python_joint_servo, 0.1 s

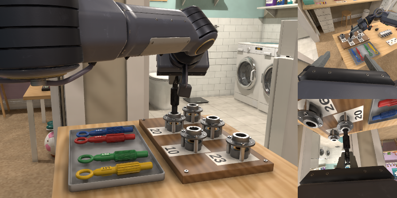R joints 20 80 69 57 140 -51 120, 669 36 158, 18 82 -55, -98 21 0, 12. L joints -3 -19 -10 129 22 28 119, 399 224 318, 70 -37 -62, -48 -88 -2, 110. Torso joints 497. Camera 409 -646 288, 26 93 -24, 96 -27 1
right.servo_j([0.344, 1.396, 1.196, 0.999, 2.445, -0.898, 2.103])
right.gripper.move(0.012)
left.servo_j([-0.047, -0.333, -0.173, 2.249, 0.377, 0.491, 2.079])
left.gripper.move(0.110)
torso.move(0.497)

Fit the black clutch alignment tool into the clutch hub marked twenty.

right.servo_j([0.353, 1.421, 1.189, 1.001, 2.438, -0.882, 2.085])
right.gripper.move(0.000)
